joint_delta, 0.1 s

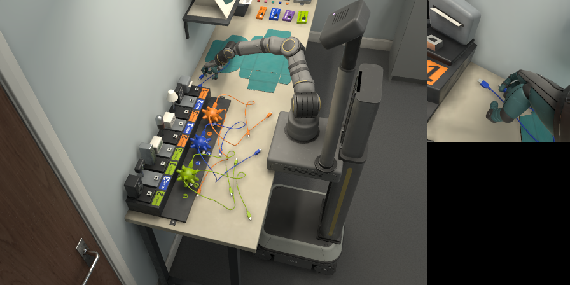R joints 74 67 62 79 -58 32 13, 563 -276 54, 4 17 -98, 96 -29 -1, 15, tips 14 20 91, 14 59 91, 6 36 63. Torso joints 575. Base. Camera -6 1250 1491, 23 -60 -77, -96 -28 -7

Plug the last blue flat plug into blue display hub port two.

R403553492367503531480501t500500500m500500500 B500500500
